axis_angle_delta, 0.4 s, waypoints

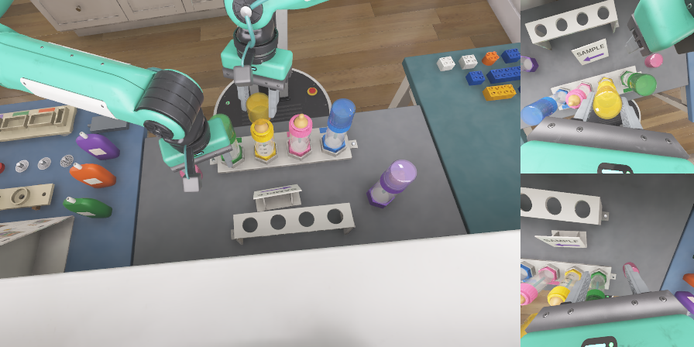R 547 -150 162, 0 0 -100, 27 -96 0, 65. L 453 -37 214, 17 -8 -98, -43 -90 0, 47. Base. Camera 792 -22 672, -39 -5 -92, 9 99 -9

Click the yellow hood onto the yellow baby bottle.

right position: -5.2 -7.9 -5.9; rotation: -0.81 0.55 -0.21 0.3
left position: -0.1 -0.5 -0.2; rotation: -0.37 -0.24 0.89 0.8; gripper: 4.0
base: 0.0 0.0 0.0
